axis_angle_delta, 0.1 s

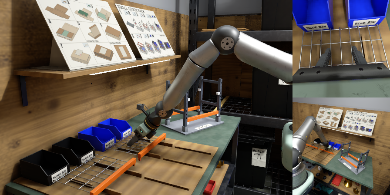R 730 143 867, 66 0 -75, 0 -100 0, 58. Base. Camera 176 1080 1319, 45 -86 -22, -89 -46 0

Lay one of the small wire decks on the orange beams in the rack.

position: 0.0 0.0 0.0; gripper: 4.8
